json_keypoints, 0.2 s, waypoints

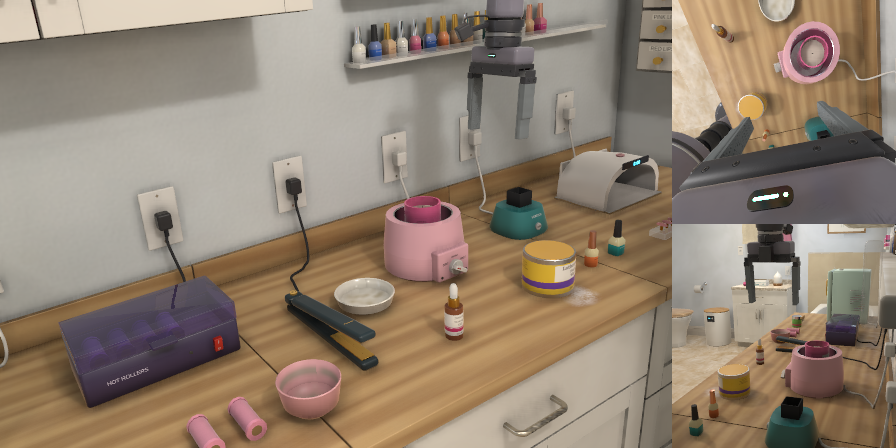R 179 -530 285, 8 0 -100, -3 -100 0, 110. Camera 1016 261 553, -48 -80 -36, -84 54 -8
{"arm": {"points": [169.8, -530.2, 405.1, 180.7, -465.1, 285.7, 177.1, -595.0, 285.2]}}

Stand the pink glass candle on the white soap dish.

{"arm": {"points": [184.4, -555.5, 376.2, 210.2, -492.9, 257.8, 202.1, -622.6, 258.7]}}
